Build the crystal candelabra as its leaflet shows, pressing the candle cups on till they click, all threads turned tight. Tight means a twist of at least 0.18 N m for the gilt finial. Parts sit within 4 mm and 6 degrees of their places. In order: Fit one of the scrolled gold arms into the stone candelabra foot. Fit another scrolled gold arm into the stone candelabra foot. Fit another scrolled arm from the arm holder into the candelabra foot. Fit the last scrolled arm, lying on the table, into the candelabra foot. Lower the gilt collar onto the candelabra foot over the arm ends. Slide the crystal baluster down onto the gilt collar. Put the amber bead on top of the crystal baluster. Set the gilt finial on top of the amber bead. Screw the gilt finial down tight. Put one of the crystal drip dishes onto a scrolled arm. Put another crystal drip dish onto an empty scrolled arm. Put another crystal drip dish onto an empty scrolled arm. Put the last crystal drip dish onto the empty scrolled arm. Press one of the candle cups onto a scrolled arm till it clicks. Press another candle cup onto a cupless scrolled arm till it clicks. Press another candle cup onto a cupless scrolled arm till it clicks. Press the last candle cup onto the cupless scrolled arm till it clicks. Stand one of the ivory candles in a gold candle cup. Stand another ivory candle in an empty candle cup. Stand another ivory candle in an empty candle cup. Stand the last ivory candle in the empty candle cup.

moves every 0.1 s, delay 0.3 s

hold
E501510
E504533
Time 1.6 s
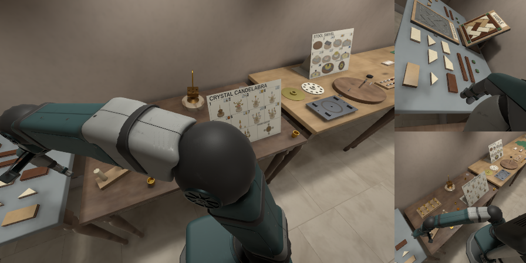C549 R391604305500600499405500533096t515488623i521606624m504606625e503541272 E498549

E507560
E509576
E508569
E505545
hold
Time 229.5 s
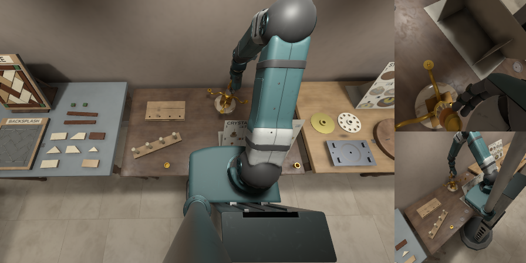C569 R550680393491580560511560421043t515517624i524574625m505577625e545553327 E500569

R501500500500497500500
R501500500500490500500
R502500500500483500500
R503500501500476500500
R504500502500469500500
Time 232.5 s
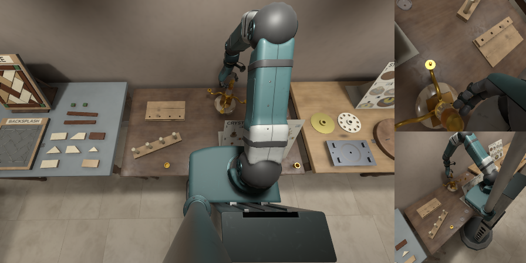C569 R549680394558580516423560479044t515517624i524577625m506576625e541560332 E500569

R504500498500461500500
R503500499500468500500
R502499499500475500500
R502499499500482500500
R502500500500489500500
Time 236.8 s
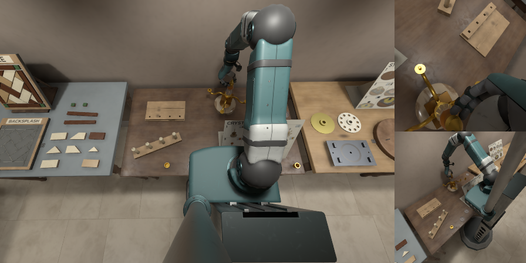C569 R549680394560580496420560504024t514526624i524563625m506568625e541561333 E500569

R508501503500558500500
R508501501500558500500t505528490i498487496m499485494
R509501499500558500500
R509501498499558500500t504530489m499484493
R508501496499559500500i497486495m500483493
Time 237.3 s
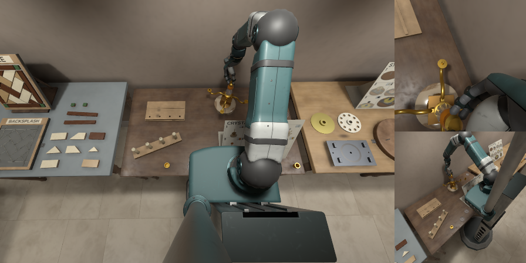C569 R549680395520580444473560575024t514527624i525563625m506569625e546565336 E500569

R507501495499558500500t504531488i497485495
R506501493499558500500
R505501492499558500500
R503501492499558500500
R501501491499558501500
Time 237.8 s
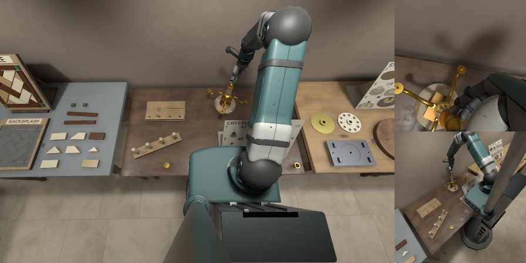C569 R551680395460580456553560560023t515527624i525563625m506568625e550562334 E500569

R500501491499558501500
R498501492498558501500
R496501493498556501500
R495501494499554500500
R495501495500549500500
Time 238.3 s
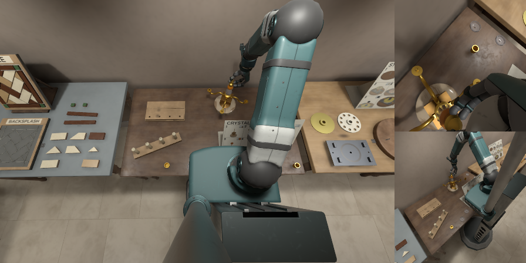C569 R551680394442580515578560482023t515527624i525563625m507568625e551556329 E500569

R495501496500543500500
R495501498500535500500
R496501499500529500500
R497501499500521500500t506532488
R497501500500515500500
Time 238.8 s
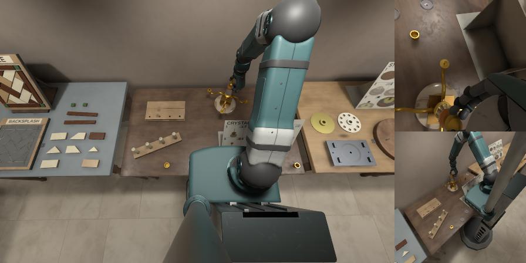C569 R551680393474580554534560428023t514527624i525562625m507568625e547553327 E500569

R498501500501508500500
hold
hold
Rt504525491i497489496m499488495
Rt501509498i499496499m500496499
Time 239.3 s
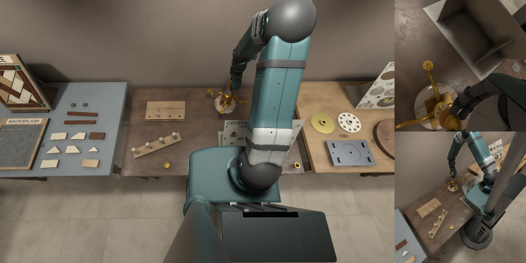C569 R550680393492580559511560421023t515527624i525562625m507568625e545554328 E500569

Rt500499500i500501500m500501500
Rt500497500i500503500m500503500
Rt500495500i500505500m500506500
Rt500490500i500514500m500511501
R500500500t500492500i500515500m500506501
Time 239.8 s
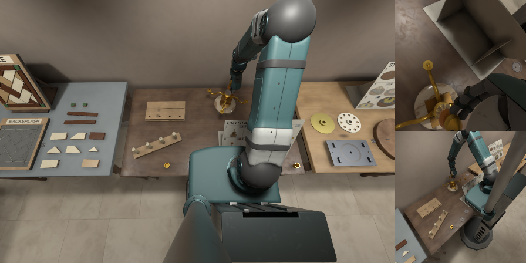C569 R550680393492580559511560421026t515525625i525564625m507568625e545554328 E500569

Rt500496500i499509500m500503500
Ri499501500
Ri499498500
hold
hold
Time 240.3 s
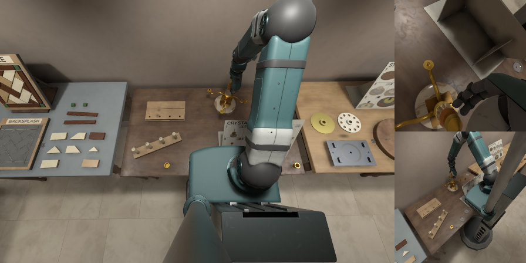C569 R550681393491580560511560421045t515517625i524577625m507576625e545554327 E500569

R500500500500499500500
R501500500500493500500
R502500500500486500500
R503500501500478500500
R503500501500472500500
R504500502500464500500
R504500503500457500500
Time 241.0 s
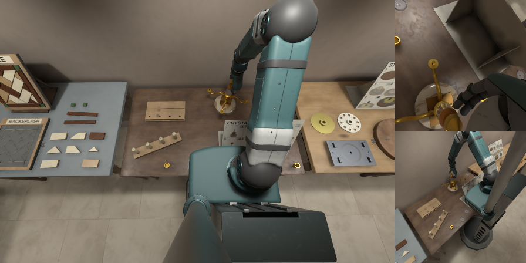C569 R550681393483580558523560424045t515517625i524577625m507576625e545553327 E500569

R504500505500449500500
R504500506500444500500
R502500506500442500500
R501500506500441500500
R499500506500441500500
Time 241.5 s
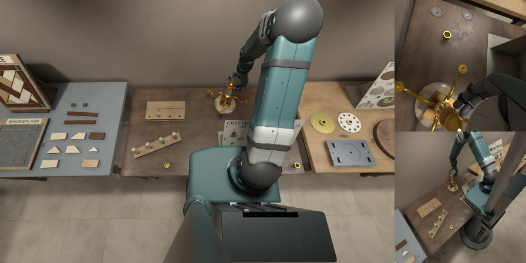C569 R551681394447580529570560461045t515517625i524577625m507577625e549555328 E500569

R498500506500441500500
R496500506500440500500
R495500505501440500500
R494500504501441500500
R494500502500441500500
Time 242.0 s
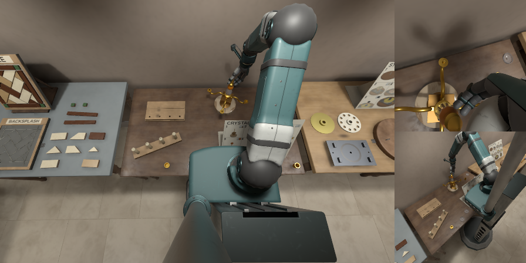C569 R551681394447580472571560537045t515517625i524577625m507577625e551560332 E500569

R493500501500441500500
R493500499500440500500
R494500498500442500500
R495500496500444500500
R496500496500449500500
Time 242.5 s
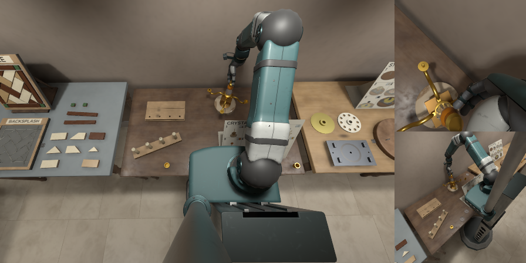C569 R550681395507580440490560579045t515517625i524577625m507577625e548565336 E500569

R497500496500454500500
R498499497500463500500
R498499497500470500500
R499500498500477500500
R500501498499485500500
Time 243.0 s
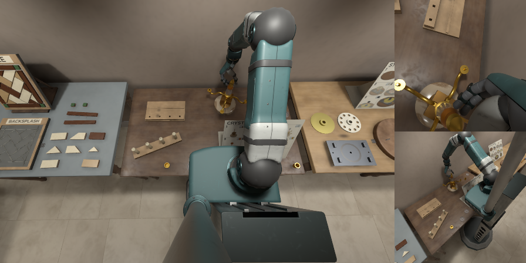C569 R549681394553580471430560539045t515517625i524577625m507577625e543564335 E500569

R500500499499492500500
hold
hold
Rt500505500i500495500m500495500
hold
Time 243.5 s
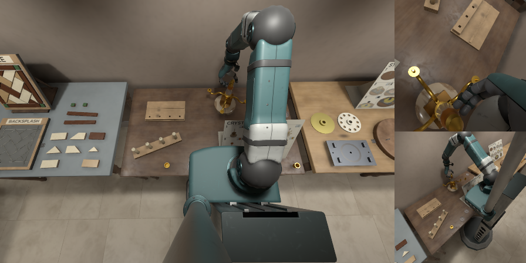C569 R549681394559580488422560516045t515517625i524577625m507577625e542562334 E500569

Rt500505500i500495500
Rt500505500i500495500m500495500
Rt500505500i500495500m500495500
Rt500505500i500495500m500495500
Rt500505500i500495500m499500500
Rt500500499i500495500m500501500
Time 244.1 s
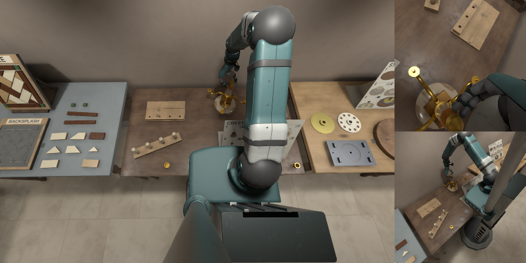C569 R549681394559580488422560515035t515522625i524572625m507572625e542562334 E500569

Rt500502499i500499499m500498499
Rt501513497i499495498m500493498
Rt502522494i498491497m499489496
Rt502524493i498489497m499488496
Rm499487495
Rt503525492i498489497m500486495
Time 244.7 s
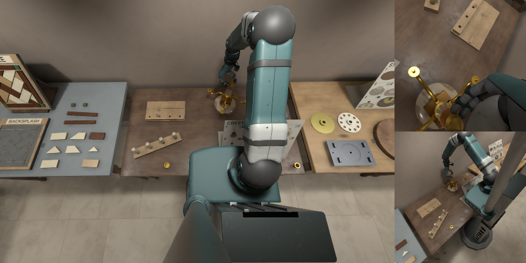C569 R549681394559580488422560516027t515526624i524566625m507570625e542562334 E500569

Rt503528490i498488496m500485494
R501500500t504531488i498486495m500483493
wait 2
R501500500500501500500
R501500501500507500500
R501500502500513500500
R501500502500521500500
R502501503500528500500
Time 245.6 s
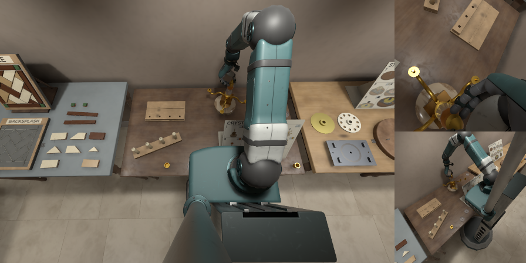C569 R549681394559580487422560517024t515528624i525564625m506570625e542562334 E500569

R503501504500535500500
R504500504500541500500
R505501503500548500500
R507501503500554500500
R508501502500557500500
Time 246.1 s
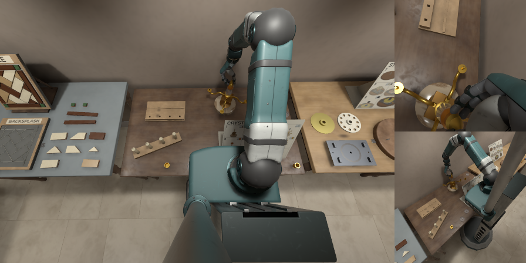C569 R549681395549580464436560547024t515528624i525564625m506570625e543564336 E500569

R508501500499558500500
R508501499499557500500
R507501497499554500500
R506500496499549500500
R505501496499543500500
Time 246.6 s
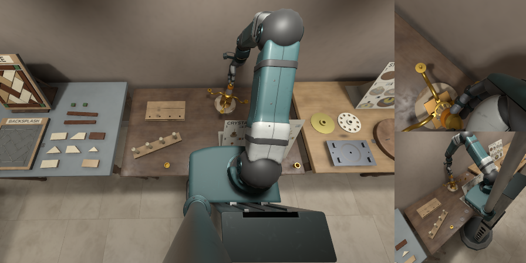C569 R550681395498580440503560580024t515528624i525564625m506570625e548564336 E500569

R504501495499536500500
R503500496499529500500
R503500496499522500500
R502501496498516500500
R502501497498508500500
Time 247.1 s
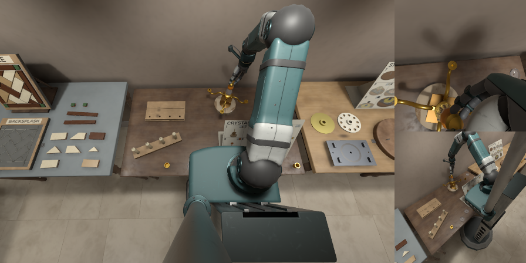C569 R551681395452580465564559548024t515528624i525564625m506570625e551561333 E500569

hold
hold
R501500497499506500500
R501500496499512500500t506531488m499482493
R502501495498517500500
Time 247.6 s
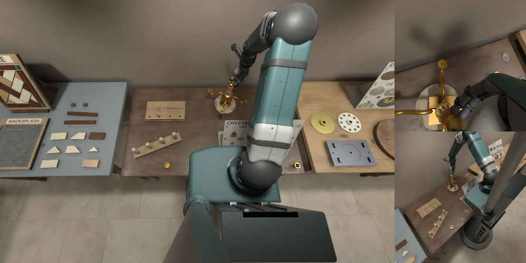C569 R551681395446580475572560535024t514528624i525563624m507570625e552560332 E500569

R502501495498522500500
R501501494498526500500
R501501493499528500500t509531487
R501501493499526500500
R500500493498522500500
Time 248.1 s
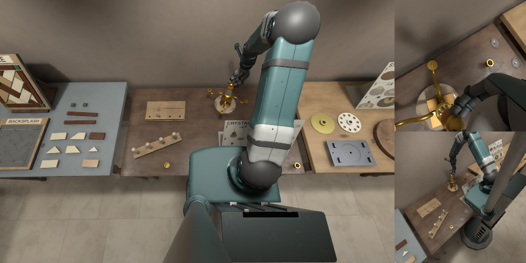C569 R551681395441580491579560513023t512528624i525562624m507570625e551558331 E500569

R500500494498517501500
R500501495498513500500
Rt513532487m498481492
hold
R499500496498501500500
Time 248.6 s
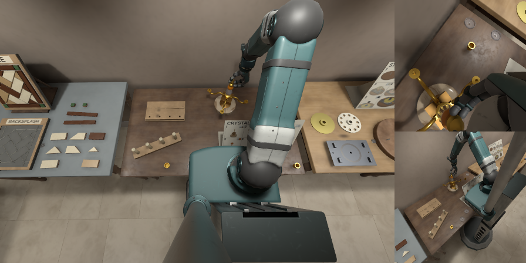C569 R551681394441580514578560484023t511528624i525561624m508570625e551556328 E500569

hold
Rt514532487i496490497
R499501496499502500500
R499501495498507500500
R499501494498513500500t516532486m498480492
R499501494498515500500
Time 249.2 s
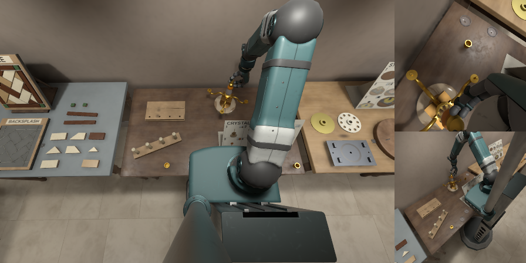C569 R551681394442580517577560479023t511528624i525562624m508571625e550556328 E500569

R498501494498513500500
R498501495498508500500
Rt507529488i497490496
R497499497499501500500t492507498i499495498m499490497
Rt491497503i500497499m499496499
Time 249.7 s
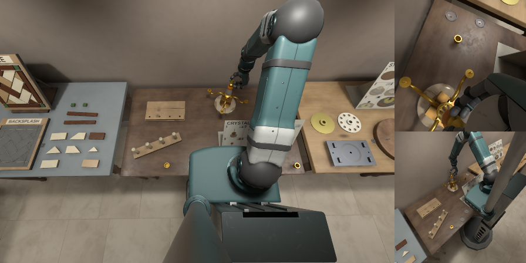C569 R551681394446579528572561466021t519530624i524561625m507571625e550555328 E500569

Rt491492504i501499499m500500501
Rt491488505i501501500m500502501
R497500500t491483506i501503501m501504502
R499500500500500500500t491482507i500503501m500505502
R501500498t492488506i500498501m500499501
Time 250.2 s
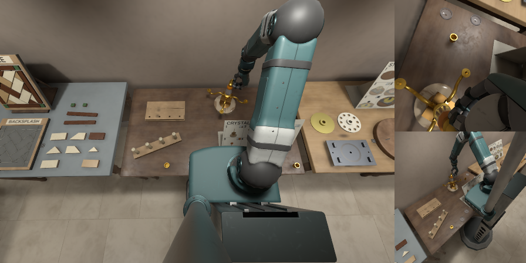C569 R551681393447580529570560462000t525551617i522559624m506560622e549555328 E500569

R504498497500501500500t494492504i500496500m500497500
R505496497t495494502m500496499
R505491497500501500500t495496502i500495499m500496499
R505486497500502500500t496498501m500496499
R505483497t498500500i500496499
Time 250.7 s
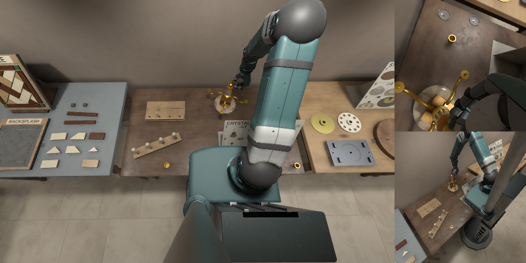C569 R553681393447580529570560461000t521546620i523560625m506562624e550555328 E500569

R503489499t499504499i499497499m500497500
Rt500505498i499497499m500497499
Rt499495503i501500501m500499502
Rt499495504i501500502
Ri501499501m500499502
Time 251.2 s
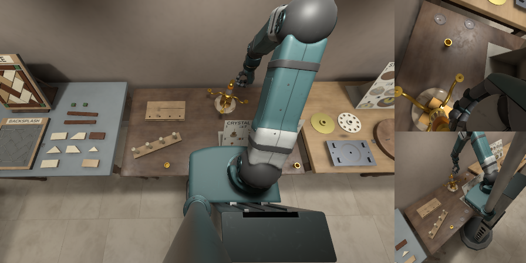C569 R556675392448580530569560459000t516544621i523555624m506557623e552551325 E500569

Rt500501502i500496501m500497501
R502496500t500485500i500514500m500513500
R504490499500501500500t500473500i500522500m500526500
R506484498500502500500t500463499i500536499m500532500
R506482498t500469499i500532499m500529500
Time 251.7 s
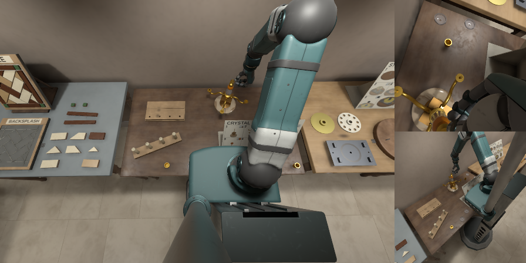C569 R556675392448580530569560459000t515540625i524554626m506555625e552551325 E500569

R507484499500501500500m500519500
R509490500500502500500
R513500501
R516512503501501500500
R522523506503498499500
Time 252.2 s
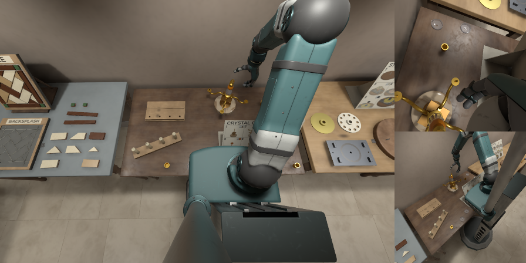C569 R560667392449580532568560458079t515500624i524595625m506594626e552548321 E500569

R531530509506493498500
R538532510508489497500
R542532509510487495500
R543530510510486494500
R544528510509485492500
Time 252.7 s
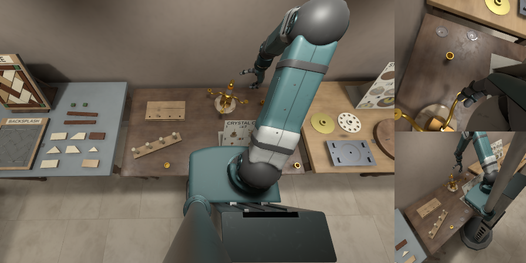C569 R572676394449579533571561465083t515498624i524596625m506596626e558553324 E500569

R544527509509485491500
R543527508508485490500
R542526509507486490500
R541526509506486489500
R539527508506486488500
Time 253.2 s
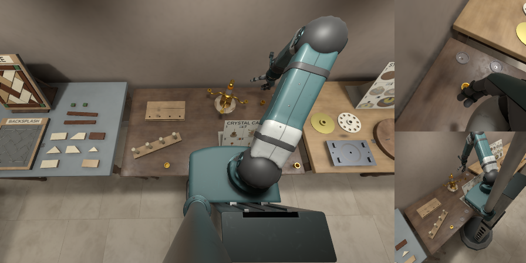C569 R594692399450580532584554495083t515498624i524596625m506596626e571565330 E500569

R537528507505486488500
R535528507505486487500
R533529507504486487500
R532529507503486487500
R532529507503487486500
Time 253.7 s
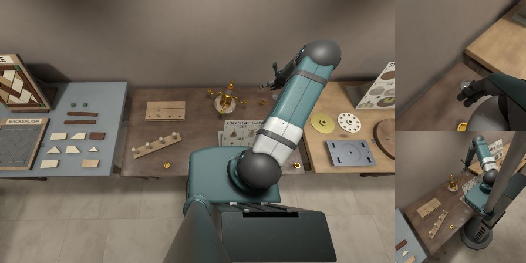C569 R615707404459587528590536523083t515498624i524596625m506596626e582580333 E500569

R531529507503487486500
R531529507502488486500
R532528507501490487500
R533528507501492489500
R530523507501496492500
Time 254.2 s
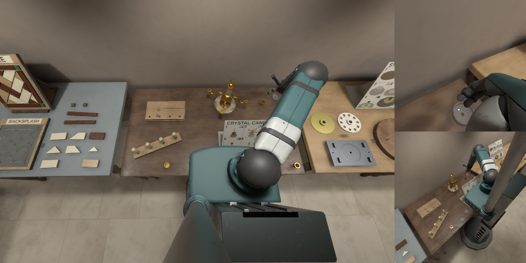C569 R632723407474594523588513547083t515498624i524596625m506596626e590600334 E500569

R522517505
R513510503
R506504500
hold
hold
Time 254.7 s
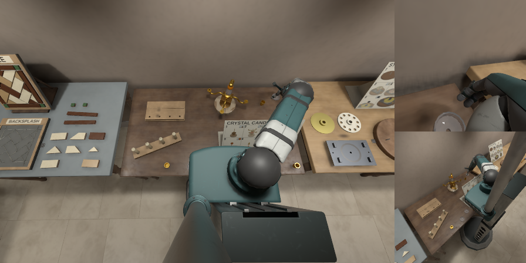C569 R645734410485597521584501555083t515498624i524596625m506596626e593622331 E500569

hold
R500506501t500506500i500494500m500495500
R500512501
R500515500t500506500i500494500
R500513500t500506500i500494500m500495500
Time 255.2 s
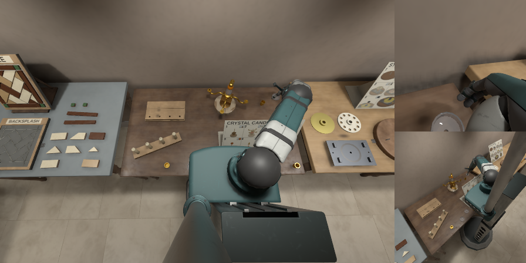C569 R647735410486597522584500554083t515498624i524596625m506596626e594624330 E500569

R500509500t500506500i500493500m500495500
R500505500t500506500i500494500m500495500
R500503500t500505500i500494500m500495500
Rt500505500i500494500m500495500
Rt500504500i500494500m500495499
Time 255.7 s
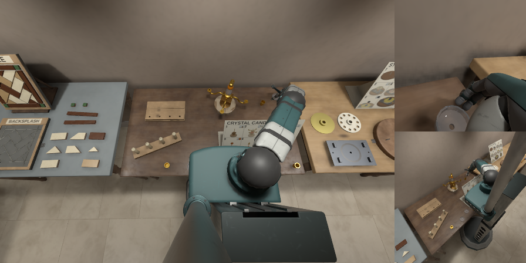C569 R647742411485597522584500554064t515508624i524585625m506588626e592632329 E500569

Rt500504500i500495500m500495500
Rt500499500i499500500m500495500
Ri500501500m500495500
Rm500495500
Rt500506500i500497500m500499500
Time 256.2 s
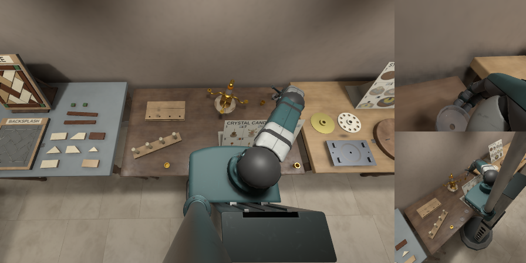C569 R647742411486597522584500554053t515512624i524579625m506581625e592633329 E500569

R500498500t500512499i499495500m500498499
R500496500t501517499i499493500m500496499
R500492500t501514499
R500489499t501514498i500492499m500492498
R500487499
